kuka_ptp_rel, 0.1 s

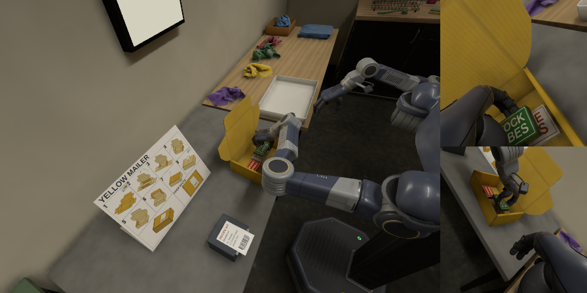R joints 98 84 -71 120 103 -73 -13, 361 -301 184, 0 0 -100, 82 57 0, 67, tips 16 6 124, 24 87 125, 7 87 125, -10 40 66, -22 39 59. L joints 4 85 -96 77 50 -74 80, 562 -54 61, 0 0 -100, -100 0 0, 45, tips 14 -15 124, 24 -74 125, 6 -75 125, -10 -43 56, -22 -42 51. Torso joints 510. Base. Camera 278 624 834, 44 -53 -72, -82 -57 -8

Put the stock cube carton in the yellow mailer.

R: GRIP(66.8)
L: PTP_REL {A1 -0.09, A2 -0.66, A3 -0.37, A4 -0.24, A5 -0.63, A6 0.45, A7 0.31}
L: GRIP(30.2)
